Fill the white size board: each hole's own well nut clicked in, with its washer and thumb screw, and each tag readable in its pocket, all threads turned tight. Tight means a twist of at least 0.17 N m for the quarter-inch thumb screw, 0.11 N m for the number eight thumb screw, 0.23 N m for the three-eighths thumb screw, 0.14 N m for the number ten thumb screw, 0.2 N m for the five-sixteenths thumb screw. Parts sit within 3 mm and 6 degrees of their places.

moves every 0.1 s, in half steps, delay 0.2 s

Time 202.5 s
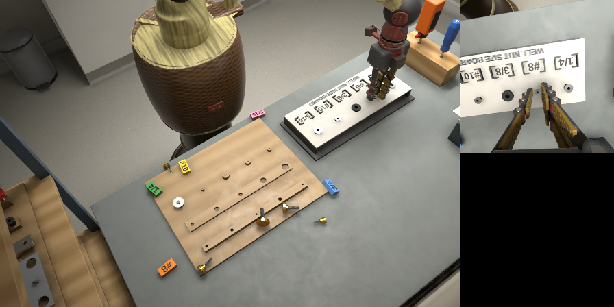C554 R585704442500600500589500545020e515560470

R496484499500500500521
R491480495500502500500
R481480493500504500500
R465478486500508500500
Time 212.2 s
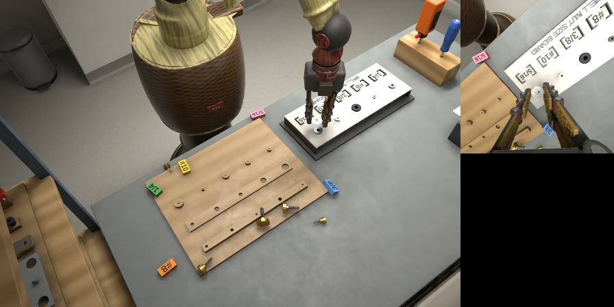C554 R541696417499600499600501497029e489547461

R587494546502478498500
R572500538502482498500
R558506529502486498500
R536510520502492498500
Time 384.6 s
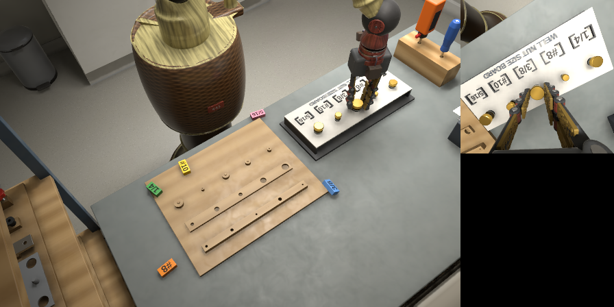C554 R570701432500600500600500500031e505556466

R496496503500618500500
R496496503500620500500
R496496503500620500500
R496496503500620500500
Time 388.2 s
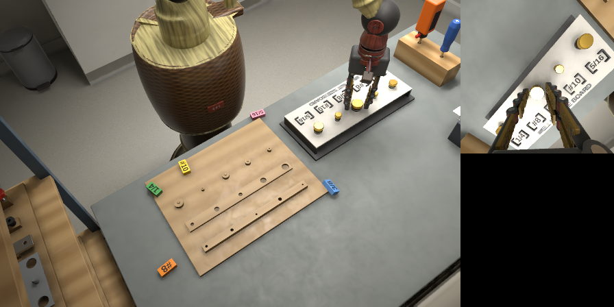C554 R570701432500600500401500514039e505557466

R496496501500388500460
R498496500500420500500
R498496502500458500500
R498498500
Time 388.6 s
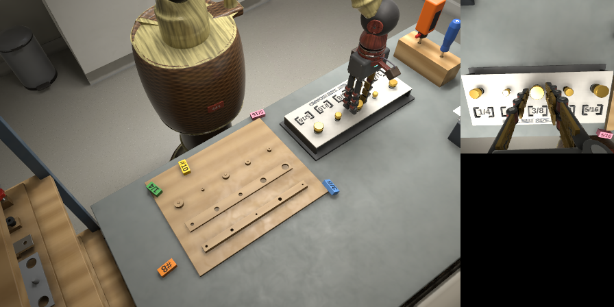C554 R570701432500600500422500437039e504557466

R496498501500496500500
hold
hold
hold
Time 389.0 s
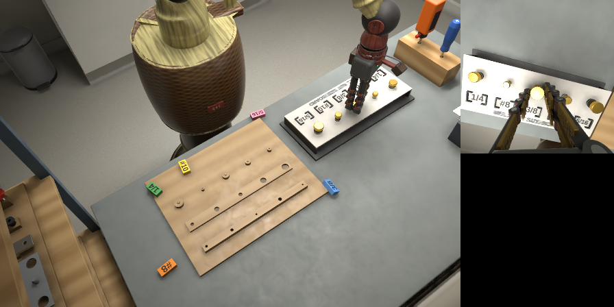C554 R570701432500600500435500424032e505557466

hold
R498498502500546498500
R498498502500592500500
R498498502500618500500
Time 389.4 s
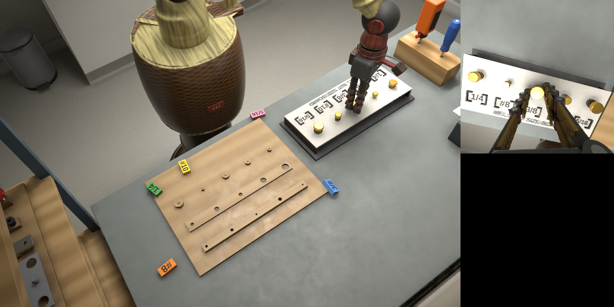C554 R570701432500600500436500424032e505557466

R498498502500618500500
R496498501500618500500
R496498501500618500500
R496498501500620500500
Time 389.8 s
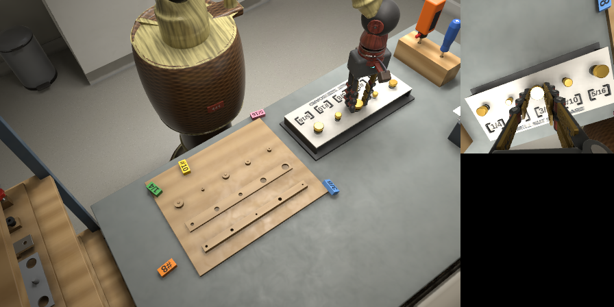C554 R570702432500600500401500484031e505557466

R496498501500620500500
R496498501500618500500
R496498501500618500500
R496498503500618500500
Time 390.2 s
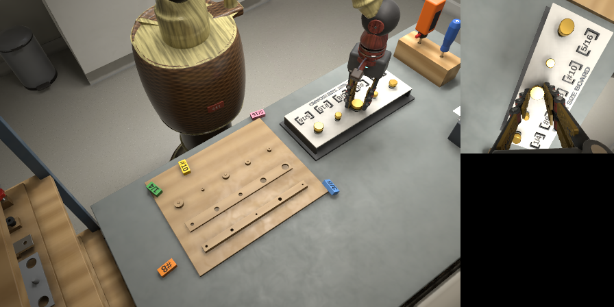C554 R570702432500600500422501562031e505557466

R496498503500620500500
R496498503500618500500
R496498503500618500500
R494498503500618500500
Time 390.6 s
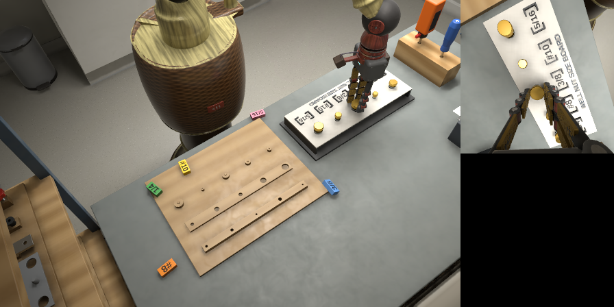C554 R570702432500600500492500600031e505557466

R494498503500620500500
R494496503500620500500
R494496503500618500500
R496496503500618500500
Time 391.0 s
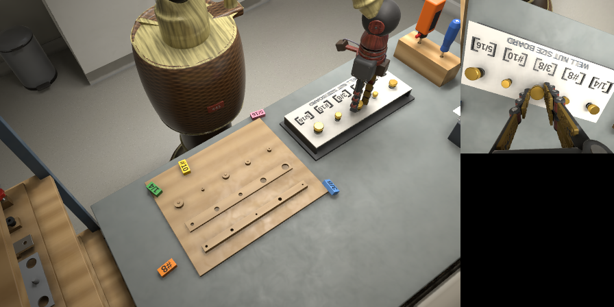C554 R570702432500600500568500573031e505557466

R496496503500618500500
R496496503500618500500
R497496505500618500500
R497496505500620500500
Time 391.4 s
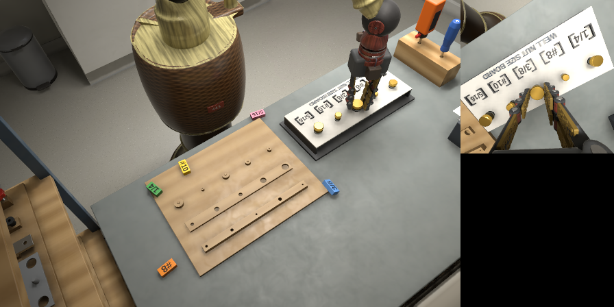C554 R570702432500600500600500500031e505557466

R497496505500620500500
R496496503500618500500
R496496503500618500500
R496496503500618500500
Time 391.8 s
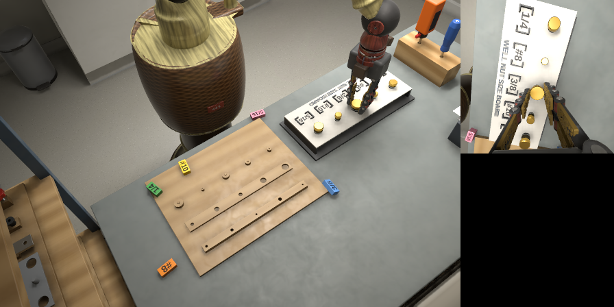C554 R570702432500600500567500426031e505557466

R498496502500612500510
R498496502500580500508
R498496502500542500500
R498496502500516500500
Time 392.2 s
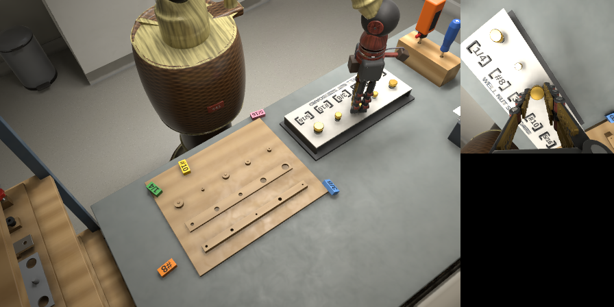C554 R570702432500600500493500400031e504557466

R498496502500496500500
R498496500500454498500
R498496500500412498500
R496496501500388500500
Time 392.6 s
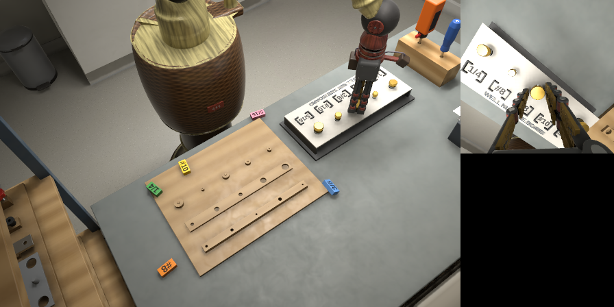C554 R570702432500600500475500403040e505557466

R496496501500382500500
R498496500500380500500
R498496500500380500500
R498496500500382500500
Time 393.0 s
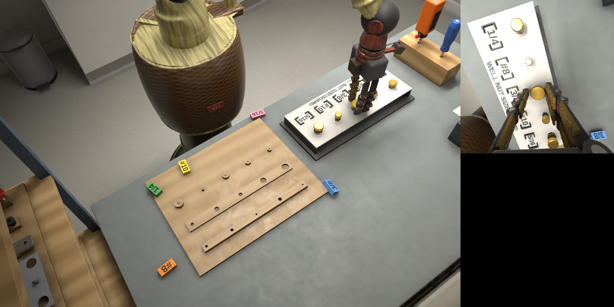C554 R570702432500600500542500409040e505557466

R496496501500382500500
R496496501500382498500
R496496501500382498500
R498496500500382500500
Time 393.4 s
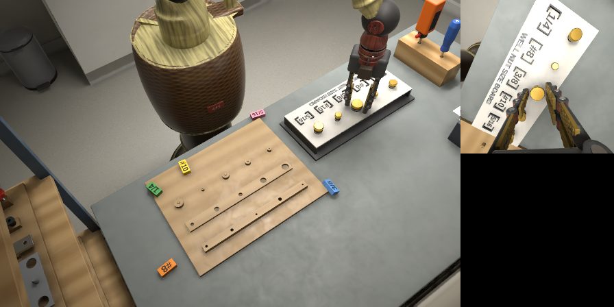C554 R570702432500600500595500470040e505557466

R498496500498382500500
R498496502500382500500
R496496503500382500500
R498496500500382500500
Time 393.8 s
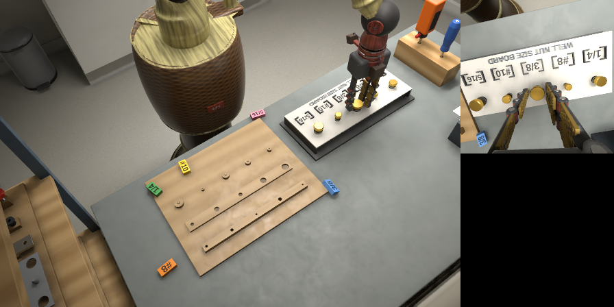C554 R570702432500600500587500550040e505557466

R498496500500382498500
R498496500500382498500
R496496501500382500500
R496498501498380500500
